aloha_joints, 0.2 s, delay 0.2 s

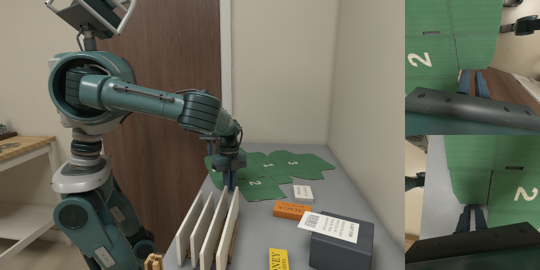R joints 79 33 -105 95 78 -73 -37, 446 -144 13, -2 -5 -100, 98 21 -3, 12. L joints 52 42 -66 93 62 -90 -62, 465 233 11, -2 4 -100, -95 30 3, 12. Torso joints 448. Base. Camera 219 -963 434, 16 95 -26, 98 -18 -4
[0.906, 0.740, -1.159, 1.618, 1.075, -1.567, -1.084, 0.11, 1.376, 0.574, -1.831, 1.656, 1.359, -1.276, -0.642, 0.10, 0.448, 0.000, 0.000, 0.000]

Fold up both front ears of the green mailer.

[0.880, 0.790, -1.149, 1.728, 1.012, -1.508, -1.022, 0.11, 1.389, 0.599, -1.845, 1.761, 1.234, -1.247, -0.523, 0.11, 0.448, 0.000, 0.000, 0.000]
